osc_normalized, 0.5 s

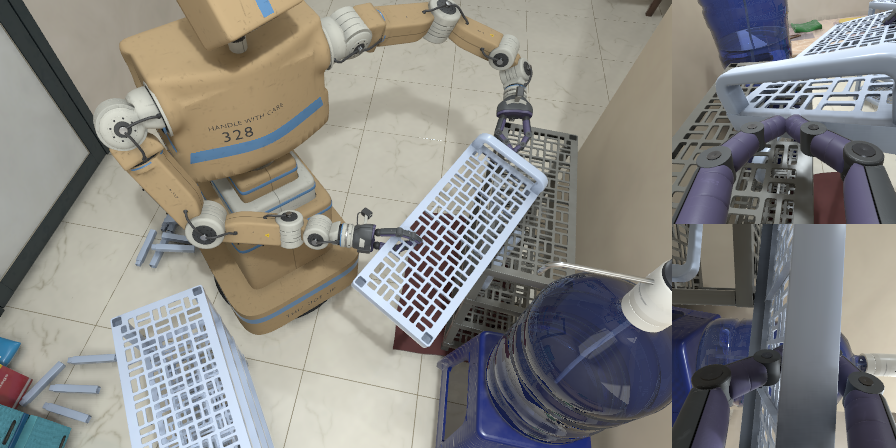R 498 183 662, 67 74 1, 0 -1 100, 0, tips 0 4 139, 0 16 149. L 427 565 705, 72 -64 -27, -68 -73 -8, 0, tips 0 9 146, 0 -5 147. Camera 872 -267 1588, -47 29 -83, 54 84 -1

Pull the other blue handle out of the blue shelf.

[0.000, -0.001, 0.000, 0.000, 0.000, 0.000, 1.00, 0.000, 0.000, 0.000, 0.000, 0.000, 0.000, 0.146, 0.015, -0.014, -0.185, 0.098, -0.087, 1.00, 0.000, 0.000, 0.000, 0.000, -0.007, -0.001]
